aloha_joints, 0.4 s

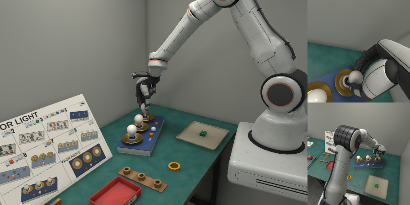R joints 18 30 106 -62 19 71, 672 -236 122, 0 0 -100, 75 -66 0, 34, tips 21 36 176, 33 92 178, 9 92 177, -14 61 79, -31 59 72. Torso joints 576. Base. Camera 151 775 594, 39 -84 -37, -91 -41 -1
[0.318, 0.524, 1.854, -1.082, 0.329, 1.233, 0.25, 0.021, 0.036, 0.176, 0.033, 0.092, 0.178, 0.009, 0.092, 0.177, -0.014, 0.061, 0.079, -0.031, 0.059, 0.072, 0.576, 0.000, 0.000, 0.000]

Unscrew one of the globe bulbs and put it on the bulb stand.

[0.242, 0.408, 1.917, -1.083, 0.505, 1.297, 0.15, 0.022, 0.053, 0.172, 0.032, 0.083, 0.176, 0.009, 0.084, 0.174, -0.014, 0.061, 0.079, -0.030, 0.059, 0.072, 0.576, 0.000, 0.000, 0.000]
